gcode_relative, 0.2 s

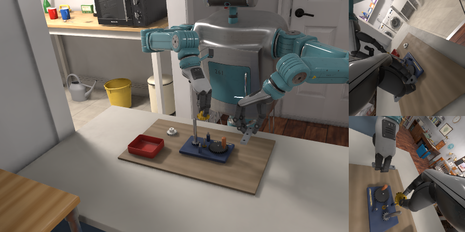R 594 124 159, 0 0 -100, 64 76 0, 3, tips 14 34 124, 16 60 125, 7 44 64. L 546 257 105, 17 2 -99, -14 99 0, 13, tips 15 -31 124, 21 -58 126, 4 -59 125. Base. Camera 1330 564 614, -70 -53 -48, -57 82 -7

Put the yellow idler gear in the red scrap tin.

T1 G91 G1 X11.1 Y-21.9 Z22.0 A0.1 B-0.1 C-1.9 S0.0
T2 G91 G1 X0.0 Y0.0 Z0.0 A0.0 B0.0 C0.0 S0.0
